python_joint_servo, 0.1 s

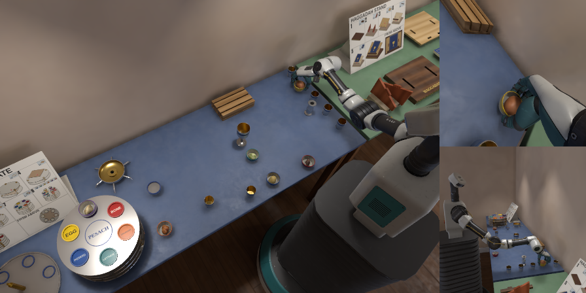R joints 44 25 53 36 -64 -31, 623 -428 37, 0 0 -100, 98 22 0, 53, tips 16 13 124, 21 81 125, 4 80 126, -13 74 121, -27 86 109. Torso joints 342. Base. Camera 71 666 1268, 38 -36 -85, -67 -74 2
arm.servo_j([0.767, 0.429, 0.916, 0.634, -1.111, -0.538])
arm.gripper.move(0.053)
arm.move_thumb(0.016, 0.013, 0.124)
arm.move_index(0.021, 0.081, 0.125)
arm.move_middle(0.004, 0.080, 0.126)
arm.move_ring(-0.013, 0.074, 0.121)
arm.move_little(-0.027, 0.086, 0.109)
torso.move(0.342)
base.move(0.000, 0.000, 0.000)

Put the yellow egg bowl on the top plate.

arm.servo_j([0.790, 0.420, 0.970, 0.613, -1.180, -0.509])
arm.gripper.move(0.038)
arm.move_thumb(0.016, 0.030, 0.122)
arm.move_index(0.020, 0.071, 0.124)
arm.move_middle(0.004, 0.073, 0.124)
arm.move_little(-0.028, 0.085, 0.109)
